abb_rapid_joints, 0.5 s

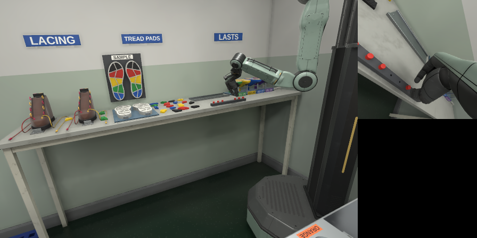R joints 3 -8 124 -44 -99 29, 413 -162 880, -27 -27 -92, 61 -79 5, 8, tips 19 37 149, 21 75 150, 8 53 89, -13 48 80. Torso joints 671. Base. Camera 292 1084 1111, 38 -87 -31, -92 -38 -7
MoveAbsJ [2.7,-7.6,123.9,-43.5,-98.6,28.7], vmax, fine, tool0;
g_MoveTo 8.4;
Set_thumb [19.4,36.6,148.6];
Set_index [21.1,75.4,150.3];
Set_middle [7.9,52.7,89.4];
Set_ring [-13.2,48.3,79.8];
Set_torso [671.2];
Set_base [0.0,0.0,0.0];

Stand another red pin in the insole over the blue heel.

MoveAbsJ [2.9,-8.1,122.6,-43.3,-97.5,30.2], vmax, fine, tool0;
g_MoveTo 8.8;
Set_thumb [19.3,35.8,148.7];
Set_index [21.0,75.3,150.2];
Set_ring [-13.3,48.8,79.5];
